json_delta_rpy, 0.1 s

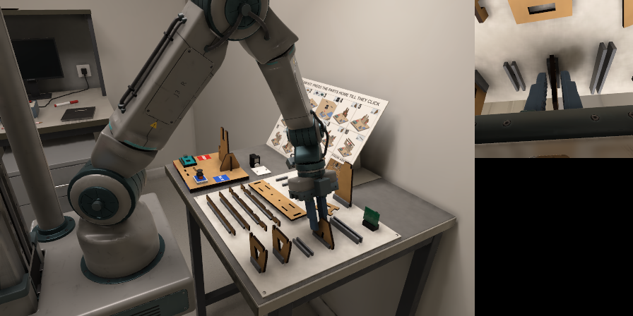R 496 -85 906, 1 -36 -93, 100 3 0, 18. Base. Camera 63 -554 1370, 38 82 -43, 90 -43 -1

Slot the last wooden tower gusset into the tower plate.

{"arm": {"grip": 0.00}}
